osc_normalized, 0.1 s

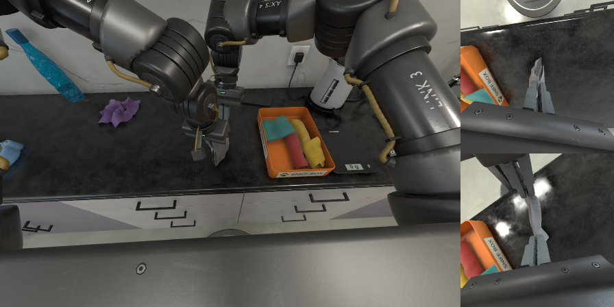R 513 -2 135, -33 9 -94, 33 94 -2, 4. L 420 33 134, 22 -10 -97, 35 94 -2, 5. Base. Head -3 56. Camera 121 -4 521, 56 -3 -83, -5 -100 0

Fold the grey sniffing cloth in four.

[-0.006, 0.002, 0.006, 0.000, 0.000, -0.011, 0.99, -0.005, 0.000, -0.001, 0.000, 0.000, -0.013, 0.88, 0.000, 0.000, 0.000, 0.000, 0.000]
